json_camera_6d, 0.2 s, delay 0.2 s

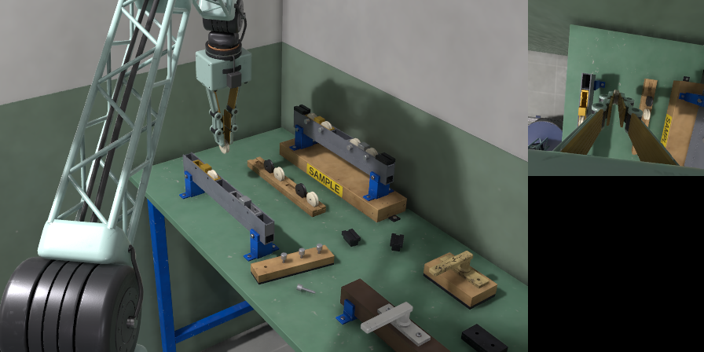R -106 -107 1842, -3 83 56, 84 -29 46, 12. Base. Camera 991, 0 -86 -50
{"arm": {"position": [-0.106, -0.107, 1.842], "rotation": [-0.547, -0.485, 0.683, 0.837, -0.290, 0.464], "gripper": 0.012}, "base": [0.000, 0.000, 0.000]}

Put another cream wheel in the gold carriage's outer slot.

{"arm": {"position": [-0.162, -0.093, 1.784], "rotation": [-0.548, -0.421, 0.723, 0.837, -0.272, 0.475], "gripper": 0.008}, "base": [0.000, 0.000, 0.000]}
